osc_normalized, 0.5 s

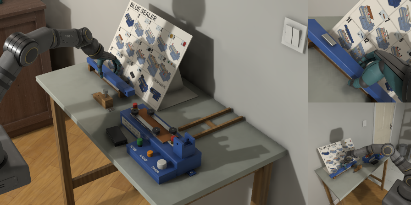R 623 196 43, 0 0 -100, 100 2 0, 47, tips 13 10 105, 17 69 105, 4 70 105. Base. Camera -154 -1374 1018, 45 71 -54, 84 -54 0

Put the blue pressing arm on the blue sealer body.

[0.000, 0.000, 0.000, 0.000, 0.000, 0.000, 0.24, 0.000, 0.044, 0.001, 0.000, -0.061, 0.000, 0.000, -0.059, 0.000, 0.000, 0.000, 0.000]
